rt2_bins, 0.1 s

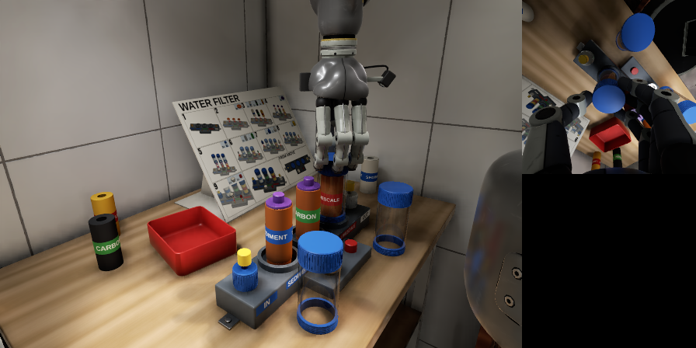R 566 1 899, 0 0 -100, -96 28 0, 54, tips 0 -40 175, 30 23 178, 0 38 178, -30 20 177. Camera 41 310 1081, 90 -28 -34, -31 -95 -3

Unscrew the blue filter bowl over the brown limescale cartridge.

0 128 128 130 128 128 124 157 128 127 128 128 129 128 128 129 128 128 129 128
